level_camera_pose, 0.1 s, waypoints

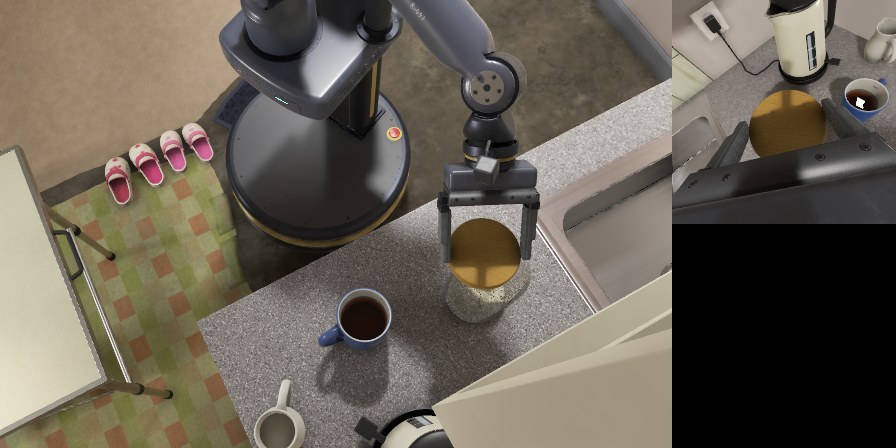R 184 768 227, 3 64 -77, -100 0 -3, 97. Camera 992, -2 94 33, 100 2 0
R546692307503564423400500497097

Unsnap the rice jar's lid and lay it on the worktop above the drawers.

R545692307502564423400501497087
